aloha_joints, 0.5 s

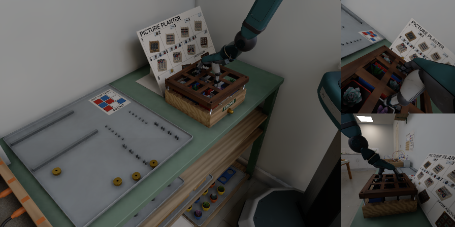R joints 40 35 125 -20 9, 459 -312 117, 10 4 -99, 67 -74 4, 79, tips 16 3 124, 21 97 125, 4 96 125. Torso joints 701. Base. Camera 633 617 730, -2 -76 -65, -100 3 -1
[0.704, 0.617, 2.184, -0.351, 0.162, 0.82, 0.016, 0.003, 0.124, 0.021, 0.097, 0.125, 0.004, 0.096, 0.125, 0.701, 0.000, 0.000, 0.000]

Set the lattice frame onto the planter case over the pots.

[0.707, 0.610, 2.187, -0.352, 0.149, 0.67, 0.017, 0.037, 0.120, 0.020, 0.071, 0.126, 0.004, 0.085, 0.125, 0.701, 0.000, 0.000, 0.000]
